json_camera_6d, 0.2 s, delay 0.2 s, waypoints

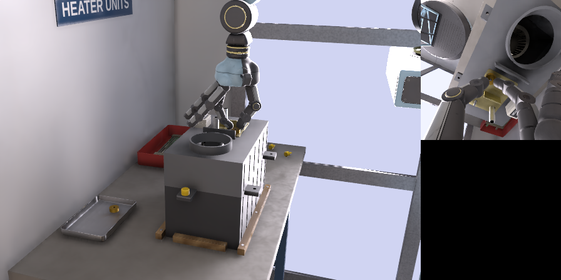R 68 -51 1197, -2 93 36, -99 4 -15, 8, tips 0 -16 176, 30 123 159, 0 15 179, -30 125 157. Base. Camera 651, 2 -94 -35
{"arm": {"position": [0.068, -0.051, 1.197], "rotation": [0.158, 0.357, -0.921, -0.987, 0.042, -0.153], "gripper": 0.008, "thumb": [0.000, -0.016, 0.176], "index": [0.030, 0.123, 0.159], "middle": [0.000, 0.015, 0.179], "ring": [-0.030, 0.125, 0.157]}, "base": [0.000, 0.000, 0.000]}

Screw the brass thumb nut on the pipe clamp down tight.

{"arm": {"position": [0.068, -0.050, 1.197], "rotation": [0.180, 0.357, -0.917, -0.984, 0.051, -0.173], "gripper": 0.007, "thumb": [0.000, -0.017, 0.176], "index": [0.030, 0.125, 0.157], "middle": [0.000, 0.014, 0.178], "ring": [-0.030, 0.125, 0.156]}, "base": [0.001, 0.000, 0.000]}
